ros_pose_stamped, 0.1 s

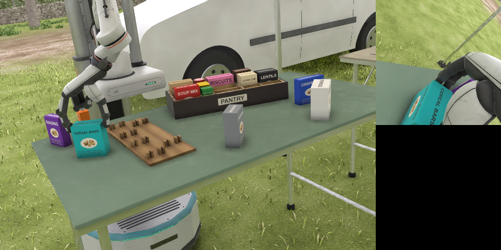R 508 -268 106, 0 0 -100, -53 -84 0, 96, tips 21 5 177, 33 123 178, 9 123 178, -14 57 94, -31 55 85. Base. Camera 1699 -524 491, -83 43 -34, 50 86 -12
pose: {position: {x: 0.5075, y: -0.2680, z: 0.1056}, orientation: {x: -0.960, y: 0.279, z: -0.002, w: 0.002}}
gripper: {position: 0.0964}
thumb: {thumb_x: 0.0212, thumb_y: 0.0052, thumb_z: 0.1769}
index: {index_x: 0.0334, index_y: 0.1228, index_z: 0.1783}
middle: {middle_x: 0.0090, middle_y: 0.1230, middle_z: 0.1780}
ring: {ring_x: -0.0140, ring_y: 0.0569, ring_z: 0.0936}
little: {little_x: -0.0306, little_y: 0.0555, little_z: 0.0846}
base: {forward: 0.0000, left: 0.0000, turn_left: 0.000}

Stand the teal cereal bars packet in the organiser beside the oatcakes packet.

pose: {position: {x: 0.5076, y: -0.2679, z: 0.1056}, orientation: {x: -0.960, y: 0.279, z: -0.002, w: 0.002}}
gripper: {position: 0.0772}
thumb: {thumb_x: 0.0223, thumb_y: 0.0236, thumb_z: 0.1769}
index: {index_x: 0.0334, index_y: 0.1156, index_z: 0.1783}
middle: {middle_x: 0.0091, middle_y: 0.1143, middle_z: 0.1770}
ring: {ring_x: -0.0140, ring_y: 0.0569, ring_z: 0.0896}
little: {little_x: -0.0296, little_y: 0.0565, little_z: 0.0806}
base: {forward: 0.0000, left: -0.0002, turn_left: 0.000}
